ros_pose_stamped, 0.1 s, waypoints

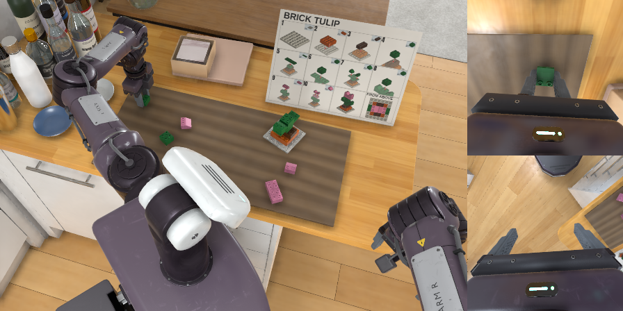R 408 -174 323, 0 0 -100, 0 100 0, 110. L 268 714 40, 0 0 -100, 82 57 0, 31. Base. Camera -20 -232 1176, 30 45 -84, 83 -56 0
right_pose: {position: {x: 0.4078, y: -0.1742, z: 0.3229}, orientation: {x: 0.000, y: -1.000, z: 0.001, w: 0.001}}
right_gripper: {position: 0.1100}
left_pose: {position: {x: 0.2680, y: 0.7140, z: 0.0405}, orientation: {x: -0.462, y: -0.887, z: 0.000, w: 0.001}}
left_gripper: {position: 0.0306}
base: {forward: 0.0000, left: 0.0000, turn_left: 0.000}

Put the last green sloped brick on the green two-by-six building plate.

right_pose: {position: {x: 0.4073, y: -0.1742, z: 0.3231}, orientation: {x: 0.000, y: -1.000, z: 0.000, w: 0.000}}
left_pose: {position: {x: 0.2971, y: 0.6832, z: 0.0667}, orientation: {x: -0.414, y: -0.910, z: 0.001, w: 0.001}}
left_gripper: {position: 0.0196}
base: {forward: -0.0004, left: 0.0004, turn_left: 0.001}
